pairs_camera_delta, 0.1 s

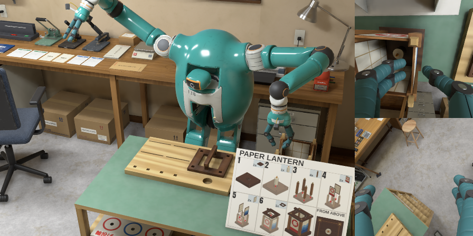R -478 -355 1992, -49 87 3, -33 -21 92, 126, tips 0 -75 146, 12 74 147, -12 74 147. L 406 101 1790, 11 87 47, -92 -9 38, 26, tips 0 23 145, 12 -21 146, -12 -21 146. Base. Camera 1221, -3 -86 -51

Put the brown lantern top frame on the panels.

R: position x=+0 y=+0 z=+0 | L: position x=-19 y=-20 z=-3 rotation rx=-3.6 ry=-0.5 rz=+1.1 grip=+5 thumb thumb_x=+0 thumb_y=+2 thumb_z=+0 index index_x=+0 index_y=-3 index_z=+0 middle middle_x=+0 middle_y=-3 middle_z=+0 | base forward=+0 left=+0 turn_left=+0.0
